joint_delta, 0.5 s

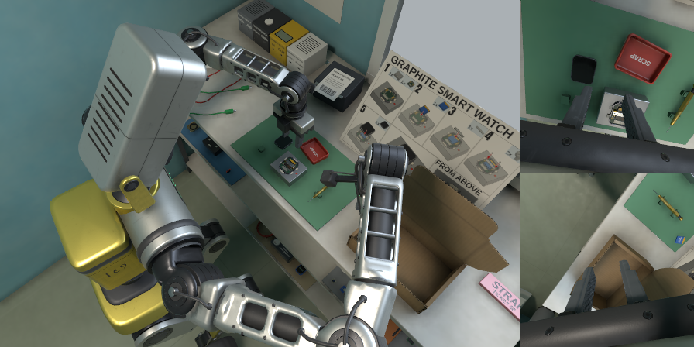R joints 123 54 -103 102 -68 100 77, 418 -258 243, 0 0 -100, 50 87 0, 34. L joints 92 25 -93 89 -88 88 -105, 470 79 83, 0 0 -100, 18 -98 0, 42. Torso joints 303. Base. Camera 90 -458 1017, 22 45 -86, 85 -52 -5

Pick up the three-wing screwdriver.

R537494453500516479945492 L504296494345514494542486 B500500500
